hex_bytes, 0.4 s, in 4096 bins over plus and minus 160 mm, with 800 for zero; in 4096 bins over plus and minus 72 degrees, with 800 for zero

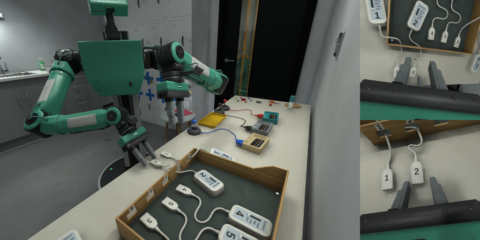R -130 395 549, 58 71 -40, -57 1 -82, 40. L -18 225 517, 7 93 -36, -59 -25 -77, 36. Camera 407, -1 40 92, 100 3 0

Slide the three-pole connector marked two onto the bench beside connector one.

8507F87B0800800800A398067FE809800800800ACE
